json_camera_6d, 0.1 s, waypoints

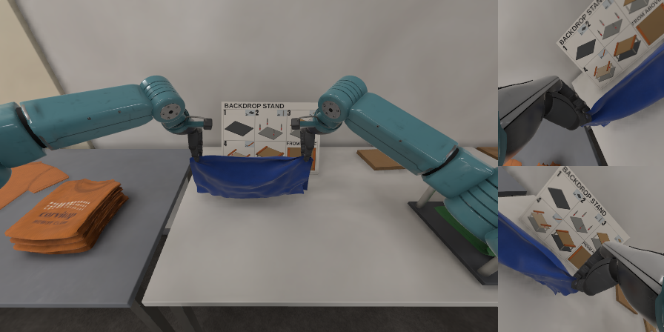R 168 -33 570, 0 81 58, 0 -58 81, 0, tips 13 35 124, 17 49 125, 5 50 125. L -155 -33 572, 0 81 58, 0 58 -81, 0, tips 15 -34 124, 21 -48 125, 5 -48 125. Base. Head 0 36. Camera 508, 0 -81 -58
{"right": {"position": [0.168, -0.033, 0.570], "rotation": [-1.000, -0.002, 0.004, 0.004, -0.582, 0.814], "gripper": 0.000, "thumb": [0.013, 0.035, 0.124], "index": [0.017, 0.049, 0.125], "middle": [0.005, 0.050, 0.125]}, "left": {"position": [-0.155, -0.033, 0.572], "rotation": [1.000, 0.000, -0.004, -0.003, 0.580, -0.814], "gripper": 0.000, "thumb": [0.015, -0.034, 0.124], "index": [0.021, -0.048, 0.125], "middle": [0.005, -0.048, 0.125]}, "base": [0.000, 0.000, 0.000], "head": [-0.001, 0.620]}

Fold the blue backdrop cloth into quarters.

{"right": {"position": [0.169, 0.015, 0.562], "rotation": [-1.000, -0.002, 0.006, 0.006, -0.584, 0.812], "gripper": 0.000, "thumb": [0.017, 0.056, 0.117], "index": [0.019, 0.036, 0.119], "middle": [0.005, 0.044, 0.122]}, "left": {"position": [-0.156, 0.015, 0.563], "rotation": [1.000, 0.007, -0.008, -0.011, 0.581, -0.814], "gripper": 0.000, "thumb": [0.017, -0.053, 0.118], "index": [0.020, -0.036, 0.119], "middle": [0.005, -0.043, 0.123]}, "base": [0.000, 0.000, 0.000], "head": [0.008, 0.623]}
